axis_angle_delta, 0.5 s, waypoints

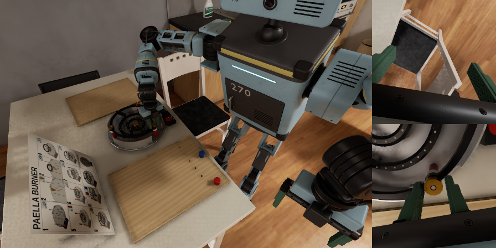R 349 -375 96, 0 -1 -100, -99 16 0, 33. L 466 336 354, 0 0 -100, 0 100 0, 110. Base. Camera 762 269 815, -51 -50 -70, -69 72 -1

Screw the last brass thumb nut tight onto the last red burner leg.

right position: 0.0 0.0 0.0; rotation: 0.00 0.01 1.00 67.0
left position: 0.0 0.0 0.0
base: 0.0 0.0 0.0
